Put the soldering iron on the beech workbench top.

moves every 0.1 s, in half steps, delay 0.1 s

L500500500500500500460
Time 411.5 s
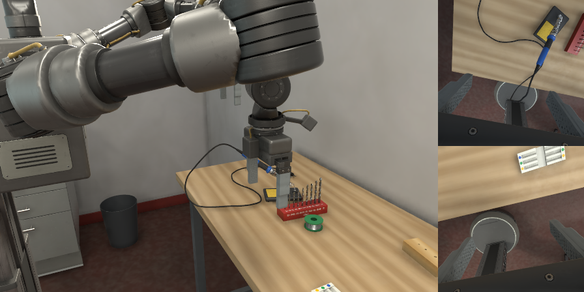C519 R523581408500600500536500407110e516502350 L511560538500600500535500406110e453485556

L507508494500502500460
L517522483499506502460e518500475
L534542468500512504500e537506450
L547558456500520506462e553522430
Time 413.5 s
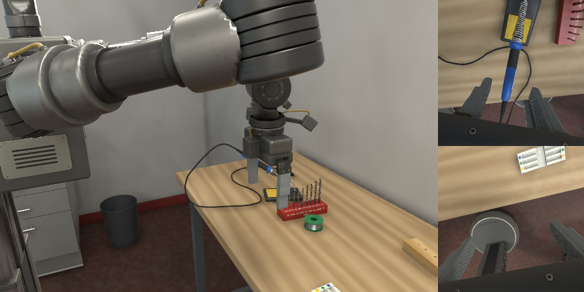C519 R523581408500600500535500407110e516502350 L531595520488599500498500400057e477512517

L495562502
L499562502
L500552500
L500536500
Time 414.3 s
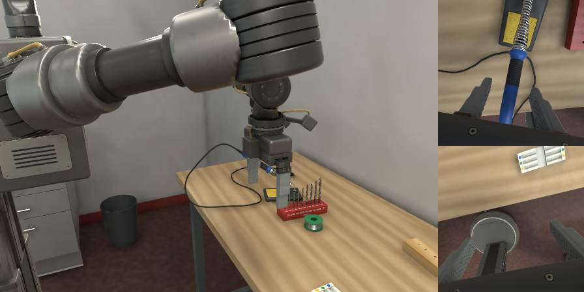C519 R523581408500600500535500407110e516502350 L530610520488599500498500400057e477522517

L500500500502500501460
L498500499500500500460
L497500501500500500460
L499500502500500500463
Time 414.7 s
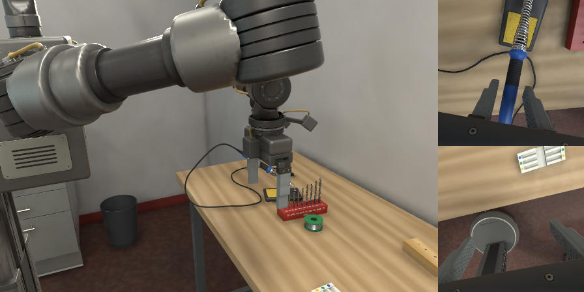C519 R523581408500600500536500407110e516502350 L530610520487599501498500400022e477522517

hold
hold
hold
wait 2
L487490501
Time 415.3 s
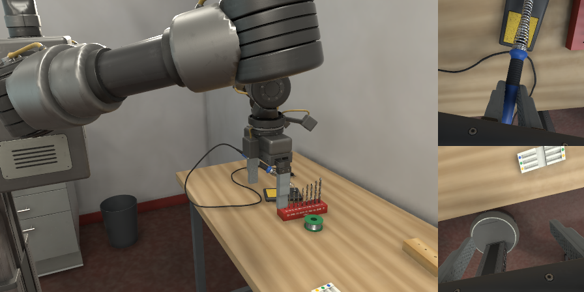C519 R523581408500600500536500407110e516502350 L530610520487599501498500400018e477523516

L470480501
L452466503e479440582
L439456502e471432587
L433448502e464436587
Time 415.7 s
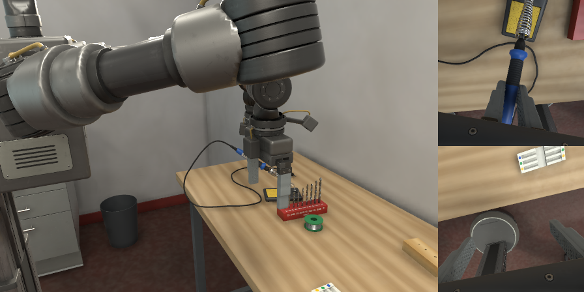C519 R524581408500600500535500407110e516503350 L522604520488599501498501400018e473512531

L434450500
L444456500
L455468500
L472480500
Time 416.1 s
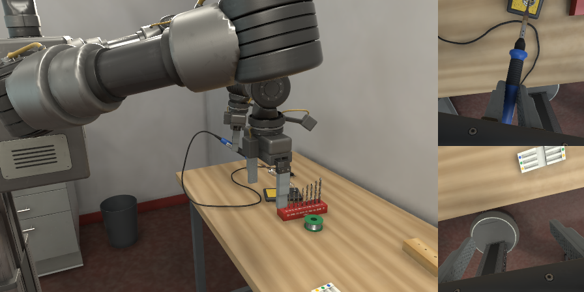C519 R523581408500600500535500407110e516502350 L511595520488599501498501400018e467503544

hold
L497500501
hold
hold
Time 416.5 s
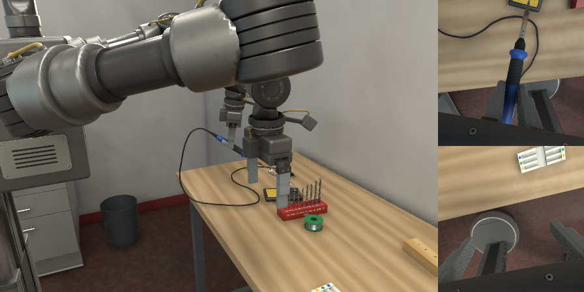C519 R523581408500600500535500407110e516502350 L509595520487599501498500400018e466503545

hold
hold
hold
hold
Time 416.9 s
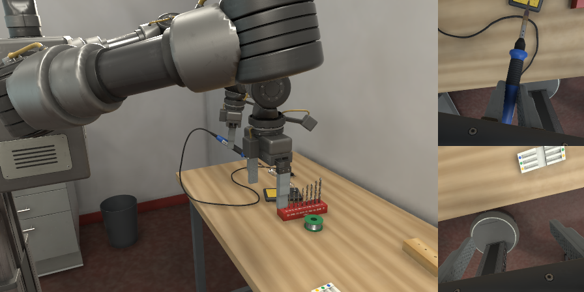C519 R523581408500600500536500407110e516502350 L509595521487599501498500400018e466503545

hold
L502500473500502496500
L505502442497506490500
L513506411495512485500
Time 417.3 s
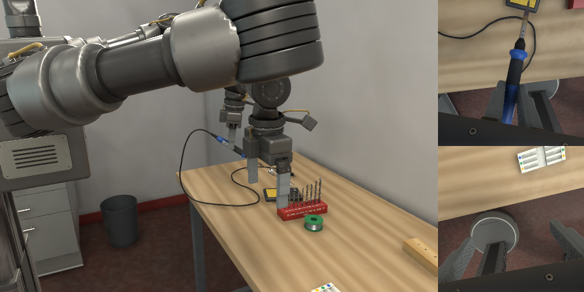C519 R523581408500600500536500407110e516502350 L510595515490600500496500400018e467503544

L521510395493516480500e517508468
L531516387491520473500e518512464
L539522389490522470500e518518464
L542528396491522469500e518528464
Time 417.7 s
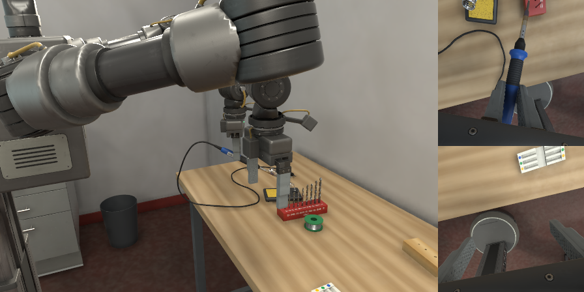C519 R523581408500600500535500407110e516502350 L516598493507600495483497402018e471506537

L546530402491524469500e518534464
L551538408489524468500e517542468
L556544410489524468500e517546462
L558554417491522469500
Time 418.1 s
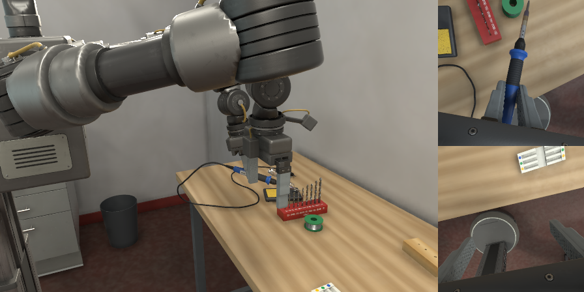C519 R523581408500600500536500407110e516502350 L526606474526595486466496406018e474514529

L558562422493522469500
L558574432492520471500
L553584446492516476500
L545594462496510483500e500584455
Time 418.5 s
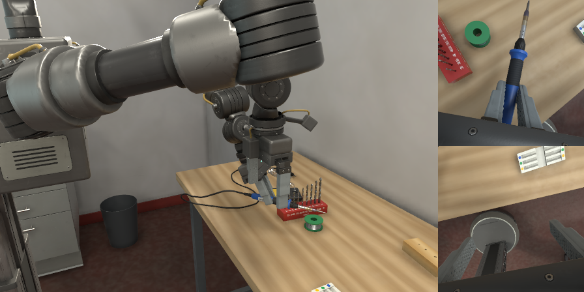C519 R523581408500600500535500407110e516503350 L537620460541588476453498412018e477529520

L535594475e495586453
L522584487500502496500e493582463
L510568495e489568479
L506544502
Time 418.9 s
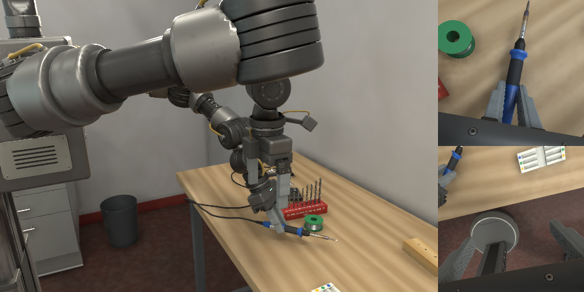C519 R524581408500600500535500407110e516503350 L543637456543587475451500413018e475545512

L501530503
L499516504
hold
L499502502
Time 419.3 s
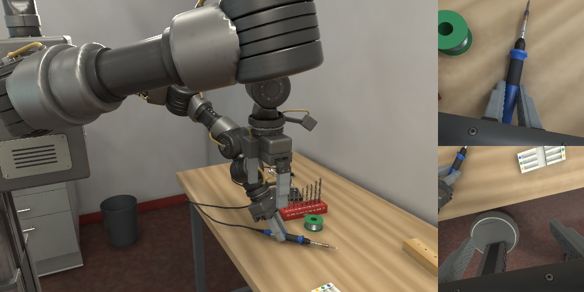C519 R523581408500600500535500407110e516502350 L543641456544586475451500413018e474548511

hold
hold
L499502502501500503538
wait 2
L502502501500500500500
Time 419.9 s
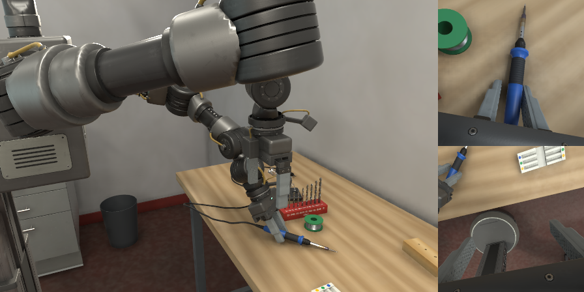C519 R523581408500600500535500407110e516502350 L542641456543587475450500413043e474548511

hold
hold
L499492502
L499476504
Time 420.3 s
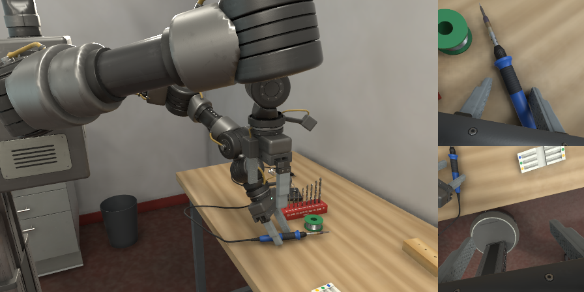C519 R523581408500600500536500407110e516502350 L543641456543587475451500413056e475548511

L492452505
L479434511e507444543
L466424517e504436555
L456424526e500436562
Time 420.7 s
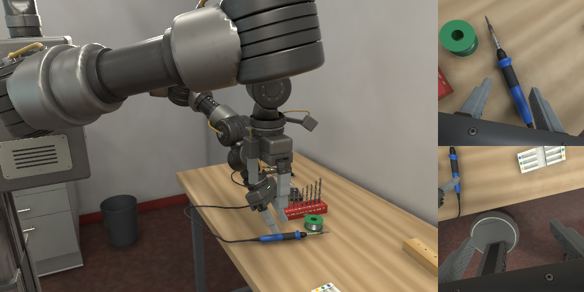C519 R523581408500600500536500407110e516503350 L539629458544586475451500413056e476538519

L455434528e495448556
L461448523e493458545
L473468515e494472532
L484486507
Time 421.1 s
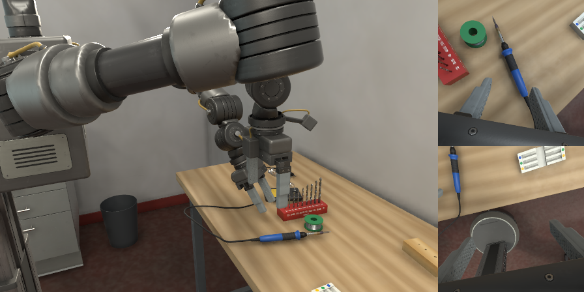C519 R523581408500600500536500407110e516502350 L531618463544586475451500413056e474529529

hold
hold
hold
L500500500
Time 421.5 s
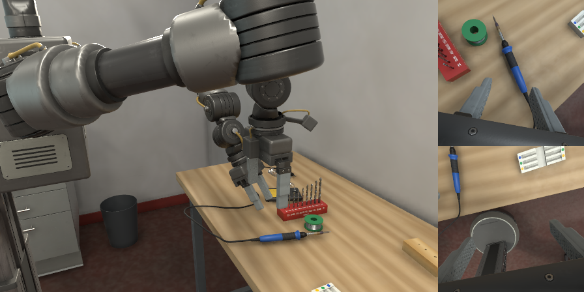C519 R523581408500600500535500407110e516502350 L531617463543587475450500413056e474529530

L500500500
hold
hold
hold
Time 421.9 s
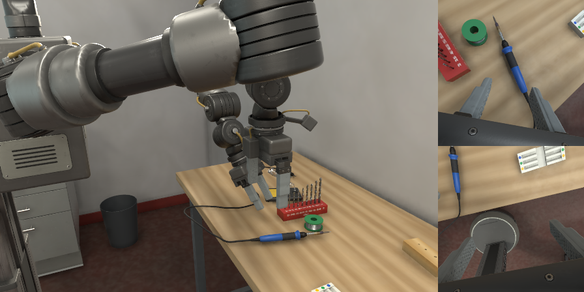C519 R523581408500600500536500407110e516502350 L531617463543587475450500413056e474529530

hold
hold
hold
hold
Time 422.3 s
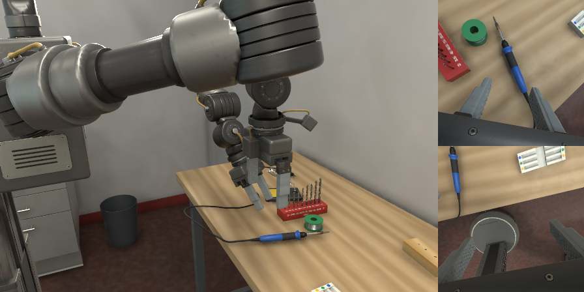C519 R523581408500600500536500407110e516502350 L531617463543587475450500413056e474529530

done
